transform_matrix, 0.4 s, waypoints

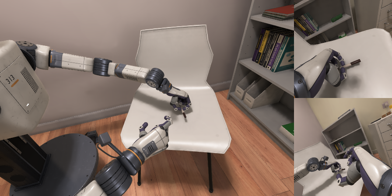R 559 -191 632, 30 91 -28, 92 -20 32, 40, tips 15 9 117, 15 85 118, 7 43 74, -10 40 66, -21 39 59. L 728 -18 473, 3 -27 -96, -100 0 -3, 0, tips 16 -36 105, 21 -53 109, 7 -45 63, -10 -43 56, -22 -42 51. Camera 499 -555 1029, 9 78 -62, 97 -21 -12
right matrix: -0.240 0.924 0.299 0.559 0.352 -0.204 0.913 -0.191 0.905 0.325 -0.276 0.632; gripper: 0.040; thumb: 0.015 0.009 0.117; index: 0.015 0.085 0.118; middle: 0.007 0.043 0.074; ring: -0.010 0.040 0.066; little: -0.021 0.039 0.059
left matrix: -0.006 -1.000 0.029 0.728 -0.962 -0.003 -0.274 -0.018 0.274 -0.029 -0.961 0.473; gripper: 0.000; thumb: 0.016 -0.036 0.105; index: 0.021 -0.053 0.109; middle: 0.007 -0.045 0.063; ring: -0.010 -0.043 0.056; little: -0.022 -0.042 0.051

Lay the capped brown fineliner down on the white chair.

right matrix: -0.241 0.924 0.297 0.554 0.349 -0.203 0.915 -0.195 0.905 0.324 -0.274 0.634; gripper: 0.041; ring: -0.010 0.040 0.065
left matrix: 0.003 -1.000 0.026 0.731 -0.965 -0.010 -0.262 -0.017 0.262 -0.024 -0.965 0.455; thumb: 0.018 -0.041 0.102; index: 0.020 -0.049 0.107; middle: 0.007 -0.045 0.062
